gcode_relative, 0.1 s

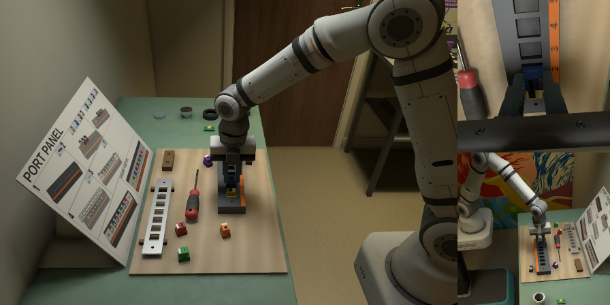R 468 -273 73, -1 1 -100, -100 2 1, 20. Base. Camera 529 409 674, -6 -80 -60, -100 5 3

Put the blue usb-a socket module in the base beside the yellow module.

G91 G1 X0.5 Y-0.4 Z-2.2 A0.0 B0.0 C0.0 S0.3
